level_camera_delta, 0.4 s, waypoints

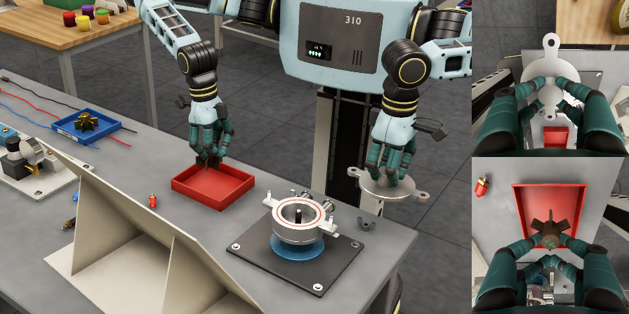R -55 654 1083, 14 98 -10, 60 0 80, 17, tips 19 -17 130, 19 17 130, -19 5 127, -19 -5 127. L 279 576 869, 0 100 0, -60 0 -80, 13, tips 19 15 129, 19 -15 130, -19 -14 129, -19 14 129. Base. Camera 756, -1 52 85, 100 1 0

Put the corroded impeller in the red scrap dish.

R506551495500500500485t500524488i500461475m500474482r500526482 L500498500500500500487t499478489i502538473m503537474r503463474 B500500500
